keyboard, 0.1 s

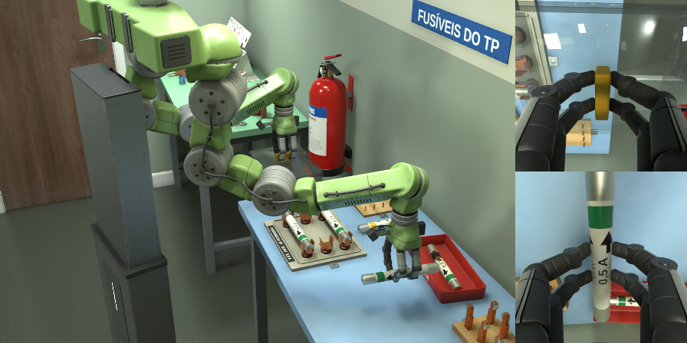R 319 918 1209, 1 100 0, -21 0 98, 17, tips 19 -16 145, 18 17 146, -18 17 145, -18 -17 145. L 58 870 1772, 0 100 0, -29 0 96, 8, tips 18 13 145, 18 -11 145, -18 -11 145, -18 14 145. Base. Camera 1029, -2 46 89, 100 3 0

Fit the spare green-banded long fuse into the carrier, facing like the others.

R> a7 r1 w23 q5 x14 L> x8
